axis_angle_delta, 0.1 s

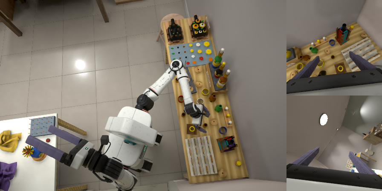R -105 -147 1023, -97 8 24, -20 36 -91, 128. L 462 285 229, 49 6 -87, 13 -99 1, 128. Base. Camera 313 -110 1694, -21 28 -94, 93 35 -10

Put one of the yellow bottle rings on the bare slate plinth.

right position: 0.0 0.0 0.0
left position: -0.6 3.0 -4.0; rotation: -0.01 0.13 0.99 7.6; gripper: 8.8
base: 0.0 0.0 0.0
